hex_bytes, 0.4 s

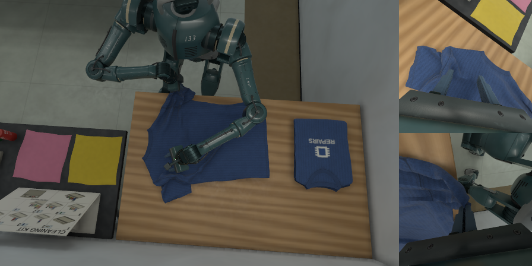R -109 1154 506, 28 96 7, -6 -5 100, 3. L -152 1119 107, -54 83 -10, -30 -8 95, 56. Base. Camera 2018, -1 98 22, 100 1 0

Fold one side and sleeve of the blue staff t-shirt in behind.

814710725861658841FF05A5AFF6106987549187E7800800800
